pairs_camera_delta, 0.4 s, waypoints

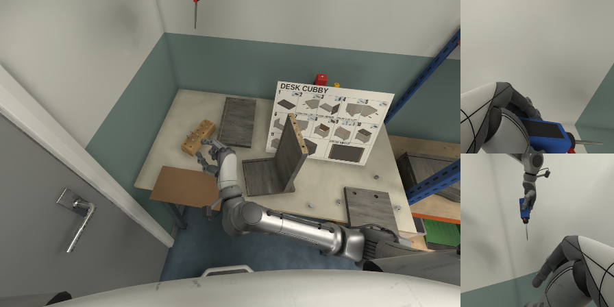R -83 -15 635, -69 -44 58, 42 -89 -17, 13, tips 15 29 134, 17 69 136, 7 47 80, -11 43 71. L -80 -459 533, -62 23 75, -13 91 -39, 35, tips 14 -24 133, 24 -75 136, 6 -75 136, -12 -72 131. Base. Head -5 56. Camera 1584, 0 -56 -83

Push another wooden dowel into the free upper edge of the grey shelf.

R: position x=-12 y=-43 z=+13 rotation rx=+4.1 ry=+2.2 rz=-17.3 grip=-6 thumb thumb_x=+1 thumb_y=+5 thumb_z=+0 index index_x=+0 index_y=-3 index_z=+0 middle middle_x=+0 middle_y=+0 middle_z=+1 ring ring_x=+1 ring_y=+0 ring_z=+0 | L: position x=+1 y=+0 z=-1 rotation rx=+0.0 ry=+0.1 rz=-0.1 grip=-15 thumb thumb_x=+12 thumb_y=-59 thumb_z=-34 index index_x=-3 index_y=+37 index_z=-16 middle middle_x=-1 middle_y=+19 middle_z=-6 ring ring_x=+0 ring_y=+9 ring_z=-3 | base forward=+0 left=+0 turn_left=+0.0
